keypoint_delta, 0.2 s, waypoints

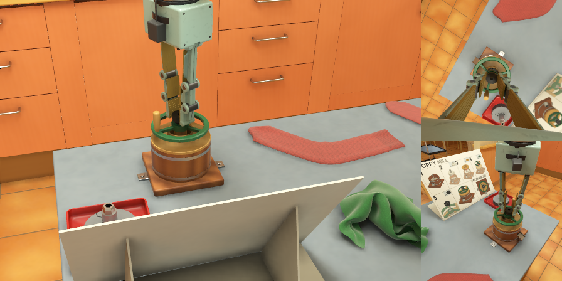R -60 544 985, 0 100 0, 66 0 -75, 34. Camera 706, 0 53 85, 100 -1 0

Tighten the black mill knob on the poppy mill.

R500501500518500498478500501
